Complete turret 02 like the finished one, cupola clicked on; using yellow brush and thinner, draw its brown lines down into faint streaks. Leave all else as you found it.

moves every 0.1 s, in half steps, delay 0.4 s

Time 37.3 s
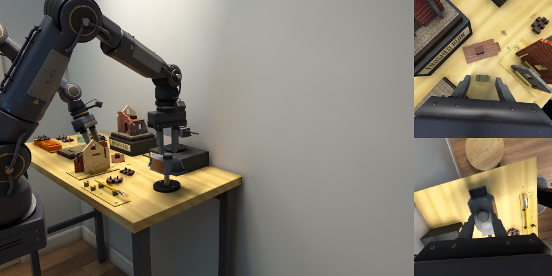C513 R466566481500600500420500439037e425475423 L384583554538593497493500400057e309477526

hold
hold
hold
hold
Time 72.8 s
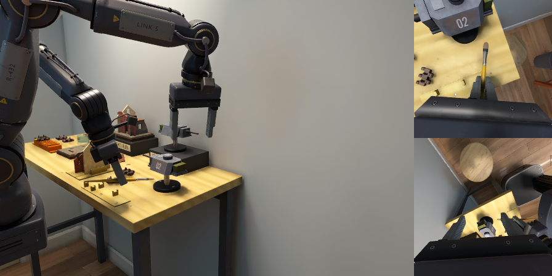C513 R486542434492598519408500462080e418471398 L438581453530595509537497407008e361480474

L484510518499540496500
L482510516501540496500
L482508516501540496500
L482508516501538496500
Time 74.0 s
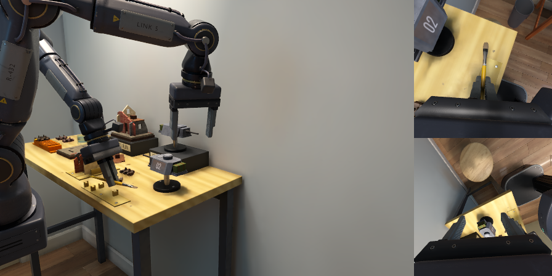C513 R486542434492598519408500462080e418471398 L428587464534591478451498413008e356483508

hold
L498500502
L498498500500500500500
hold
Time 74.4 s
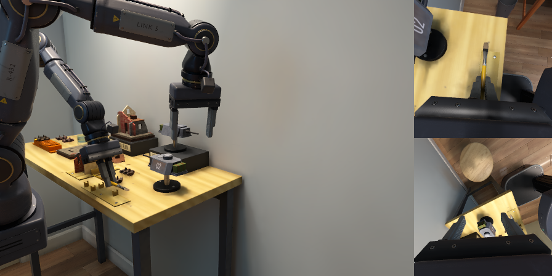C513 R486542434492598519408500462080e418471398 L425589466531591472435499424008e354489518

L498500500
L498508500
L496514499
L496518499
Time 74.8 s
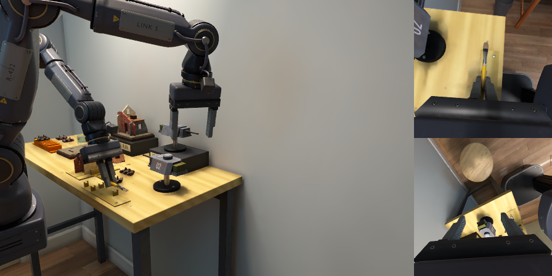C513 R486542434492598519408500462080e418471398 L425589467531591471432500427008e354490520

L496518501
hold
L498502500
hold
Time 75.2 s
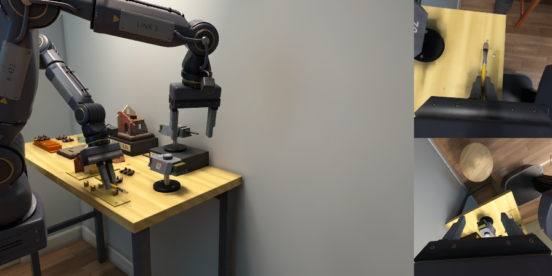C513 R486542434492598519408500462080e418471398 L424591466531591471432500427008e355490520

hold
hold
L498500500500500500516
Le501508510
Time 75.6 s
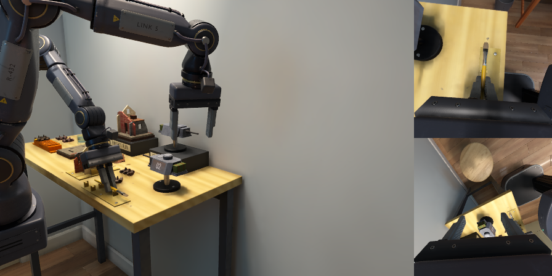C513 R486542434492598519408500462080e418471398 L424593467531591471432500427008e356491519

hold
hold
L498498500
hold
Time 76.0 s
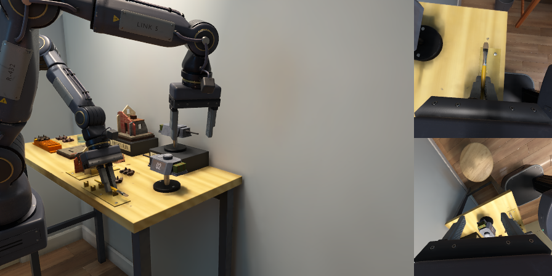C513 R486542434492598519408500462080e418471398 L425593467531591471432500427008e356491519

L498496500
L498484500
L496468501500500500526
L491440507
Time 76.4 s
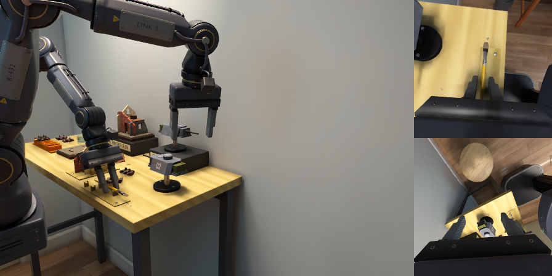C513 R486542434492598519408500462080e418471398 L424593467530591471432500427024e356492520

L487418510
L482404516
L477410519
L480432516
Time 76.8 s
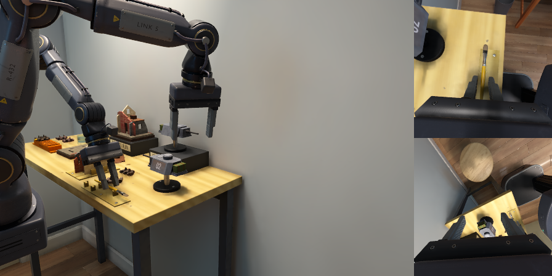C513 R486542434492598519408500462080e418471398 L424590467530591471432500427024e355491521

L487456510
L493480505
hold
L496498499
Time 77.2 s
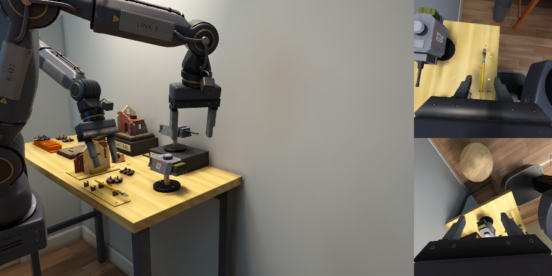C513 R486542434492598519408500462080e418471398 L421573470531591471432500427050e343484523

hold
hold
hold
hold
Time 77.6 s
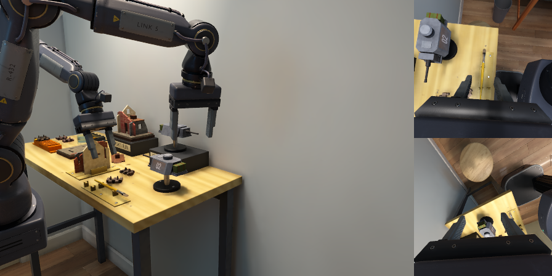C513 R486542434492598519408500462080e418471398 L420567471530591471432500427050e339483523

hold
hold
hold
hold
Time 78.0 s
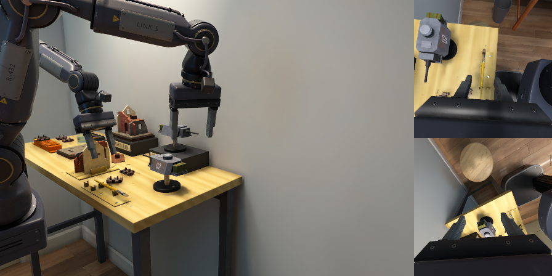C513 R486542434492598519408500462080e418471398 L420567471530591471432499427050e339483523

hold
L498498500
hold
hold
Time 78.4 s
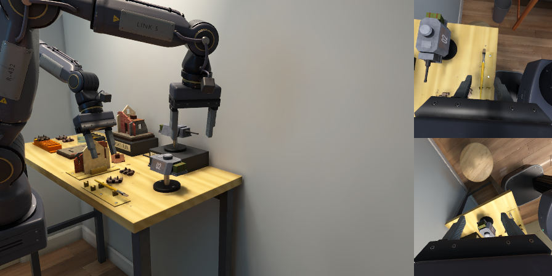C513 R486542434492598519408500462080e418471398 L420567471530591471432499427050e339483523

hold
hold
hold
hold
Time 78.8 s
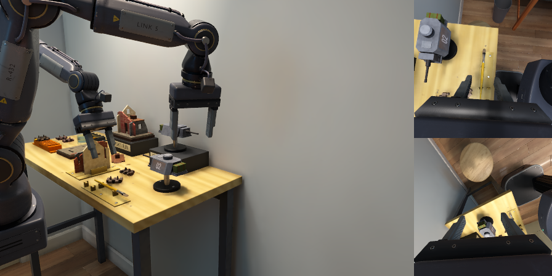C513 R486542434492598519408500462080e418471398 L420567471530591471432499427050e339483523

done
